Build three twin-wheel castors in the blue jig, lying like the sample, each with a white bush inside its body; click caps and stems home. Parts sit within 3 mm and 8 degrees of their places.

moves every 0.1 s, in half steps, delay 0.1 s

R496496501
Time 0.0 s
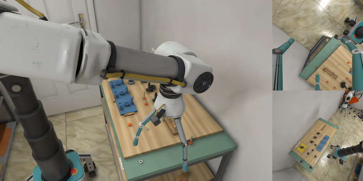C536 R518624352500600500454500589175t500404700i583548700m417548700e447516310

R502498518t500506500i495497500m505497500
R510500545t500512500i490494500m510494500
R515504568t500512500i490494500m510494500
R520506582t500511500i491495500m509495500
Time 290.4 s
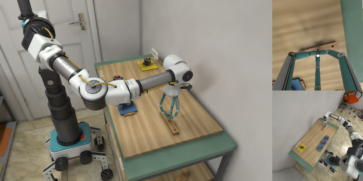C536 R535672438500600500454500411006t500491699i509505699m493504699e456604397

R496462501
hold
hold
R498496502
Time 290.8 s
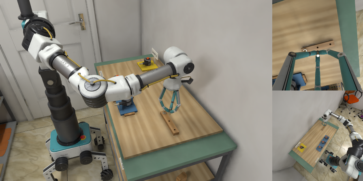C536 R535665438500600500454500411006t500491699i509505699m493504699e456602396

R498496502
hold
hold
B500503500
B500513500
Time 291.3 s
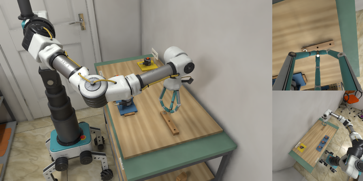C536 R535664438500600500454500411006t500491699i509505699m493504699e457602397

B500527500
B500541501
B500552501
B501559501
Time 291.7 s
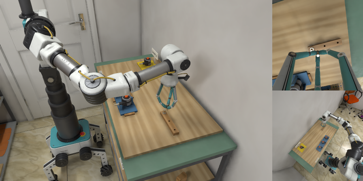C536 R532665450500600500454500411006t500491699i509505699m493504699e454602406

B501562501
Rt500511496i484489492 B500561501
B500556501
B500548501
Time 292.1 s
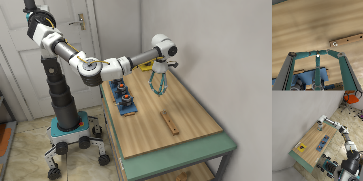C536 R523664478500600499455499411006t500491699i509505699m493504699e446602432

B500538501
B500526501
B500513500
hold
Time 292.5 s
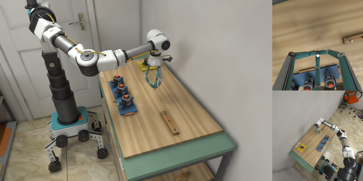C536 R519664492500600499455499411006t500491699i509505699m493504699e441602448

hold
hold
hold
R496492509500498498500
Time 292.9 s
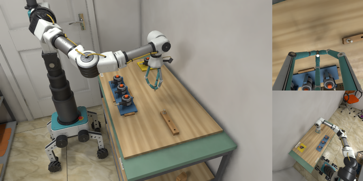C536 R519665490499600500455500411006t500491699i509505699m493504699e440602448

hold
R495494505
hold
hold
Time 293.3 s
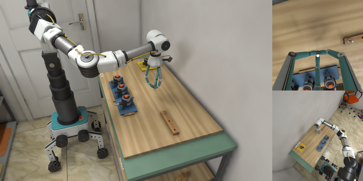C536 R519664491500600500455500410006t500491699i509505699m493504699e440602449

hold
R497490497519498502500
R496484493537498502500
R495478487554498502500
R493478487560498501500
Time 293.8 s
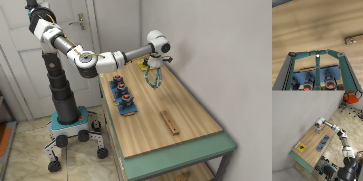C536 R519663491499600509456508411006t500491699i509505699m493504699e438602446

R491478488562496501500
R487478489562496501500
R483478489561498499500
R477480491561498497500
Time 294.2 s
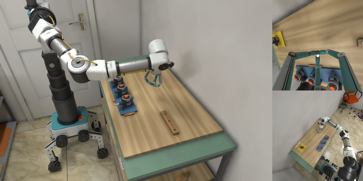C536 R518659491498589545458539418006t500491699i509505699m493504699e432604440

R469480490560498495500
R459480491560500493500
R444482490555502490500
R434484490550506487500e413508450
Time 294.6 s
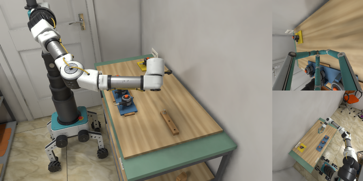C536 R513655491499567574460567438006t500491699i509505699m493504699e423609436

R430486491542508485500e409484442
R435490494530508487500e419470448
R440496499522508489500e428478461
R443500502518508490500
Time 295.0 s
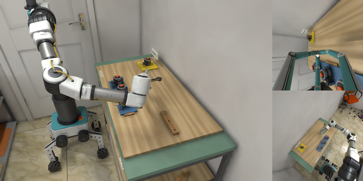C536 R503651490507546589465584460006t500491699i509505699m493504699e407607426

R443500500516510490500
R440500499516510490500
R430504497513514487500
R416508498515522484500
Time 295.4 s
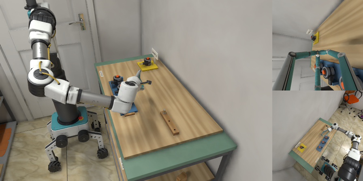C536 R494651491515536592468590470006t500491699i509505699m493504699e394607421

R403510497515526482500
R393514497514534479500
R387522498511542475500e293578564
R385530501509552475500
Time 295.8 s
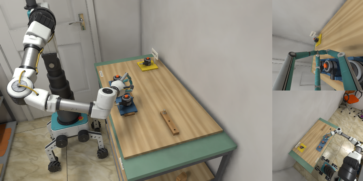C536 R480652490533525591475595483006t500491699i509505699m493504699e366620424

R392530503507554476500
R405532507505556478500
R418536508504556481500
R426540510504556483500
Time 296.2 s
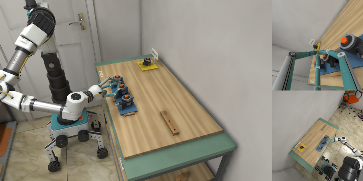C536 R463657489564514576485599493006t500491699i509505699m493504699e328633444

R433546511504556483500
R443554513504556483500
R452564515503556485500
R471564517502544489500
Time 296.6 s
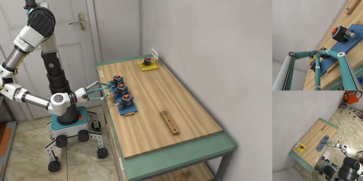C536 R452664488587505549495600499005t500491699i509505699m493504699e305641480

R487562513
R500544508500510498500
R502524502500502500500
hold
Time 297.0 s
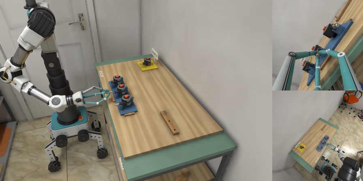C536 R449675490595500531500600500006t500491699i509505699m493504699e304646506

Ri484488492
hold
hold
hold
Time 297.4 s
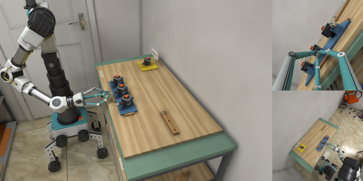C536 R449676489595500531500600500006t500490699i509504699m493504699e304647506

hold
R503500503
hold
hold
hold
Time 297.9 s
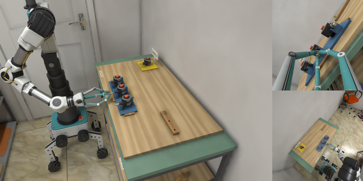C536 R449676490595500531500600500006t500490699i509504699m493504699e304647506

hold
R501498504
R501498506498502500500
R506498507
R508498507
R511498506
R511498506
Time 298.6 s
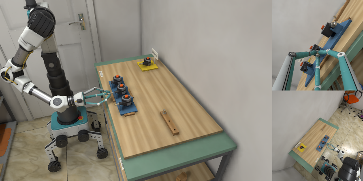C536 R450676490595500530500600500006t500490699i509504699m493504699e305647507

R511498506
R511500506
R511500506
R511498506
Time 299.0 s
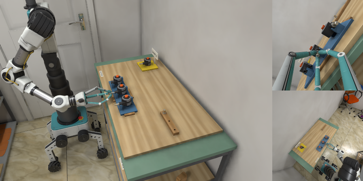C536 R452676491595500530500600499006t500490699i509504699m493504699e306648506

R511498506
R511498506
R511498506
R509498504
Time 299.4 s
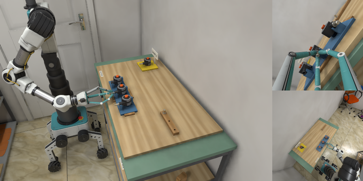C536 R454676492595500530500600499006t500490699i509504699m493504699e307649506

R507498505
R507498503
R507498503i483489492m514491494
R507498505
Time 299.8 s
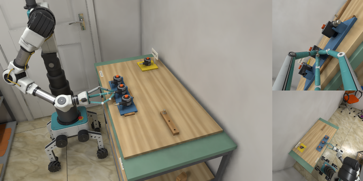C536 R456676492595500530500600500006t500490699i509504699m493504699e308650506

R507498505
R507498505
R507498505
hold
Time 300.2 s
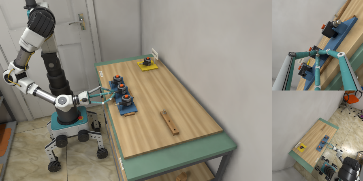C536 R456676492595500530500600500006t500490699i509504699m493504698e308650505

hold
R503498505
R501498504
R497498503e496498493
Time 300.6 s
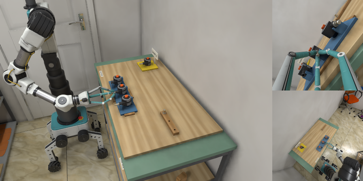C536 R456676492595500530500600500006t500490699i509504699m493504698e308650505

R494498501
R494498499
R494498499
R494498501
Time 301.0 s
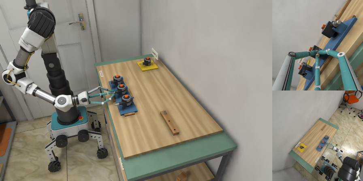C536 R456676492595500530500600499006t500490699i509504699m493504699e307650505

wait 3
Rt500509497i487492494m511493495
Rt500503499i496497498m504498499
Rt500499500i501500500m499500500
Rt500499500i501500500m499501500
Rt500498500i501501500m498501500
Rt500498500i502501500m498501500
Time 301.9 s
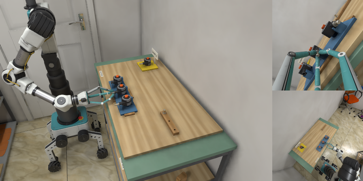C536 R455676492595500530500600500010t500488699i511506699m491505699e307649505

Rt500495500i504503500m494503500
Rm494503500
Rt500497500i503502500
Rt500498500m498501500
hold
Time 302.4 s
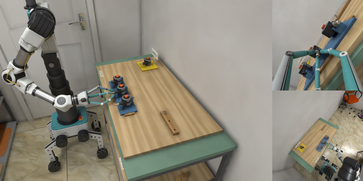C536 R455676492595500530500600500022t500483699i515509699m485508699e307649505

hold
R496498501
R478498495m500501500
R461494488
R457470481500498500500
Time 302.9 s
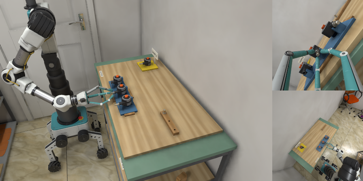C536 R453676491595500530500600500023t500482699i516509699m485509699e306649505

R469440478498496502500
R509412465495488507500
R550398456491480514500
R587402450488472519500e557474276
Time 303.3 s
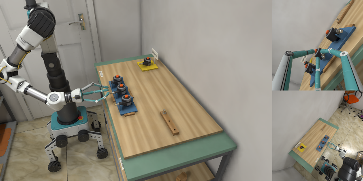C536 R450666486594504534497600498023t500482699i516509699m485509699e301643500

R611418447485466524500e604484276
R625434446483464526500e647492295
R633444446480464529500e677492317
R634456448478468531500e690470333
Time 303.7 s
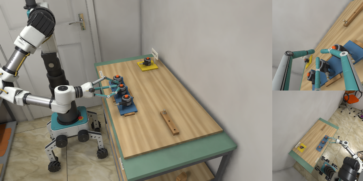C536 R468653478583520552484598487024t500482699i516509699m485509699e316639460

R632464448477468534500e696434342
R630474451473468537500
R631480454469468538500
R630490459466472540500
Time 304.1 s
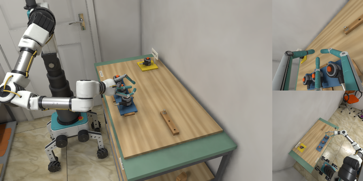C536 R491650469564544563469590468024t500482699i516509699m485509699e350630432

R623496464462474539500
R602498471463478535500
R581500478465484528500
R564504484468488523500
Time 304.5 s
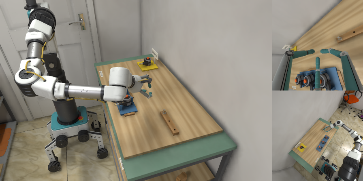C536 R510652462540569560458572445024t500482699i516509699m485509699e387604419

R554508484468490521500
R551510479468492521500
R547512479466494520500e628344570
R548520487464492520500e632376596
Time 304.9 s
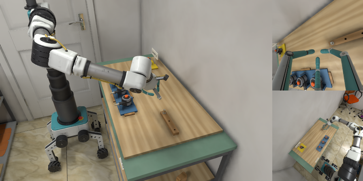C536 R520655458525584548453554430024t500482699i516509699m485509699e410574422

R551530497456490522500
R549540501450488523500
R542550505446488524500
R526556507449490520500
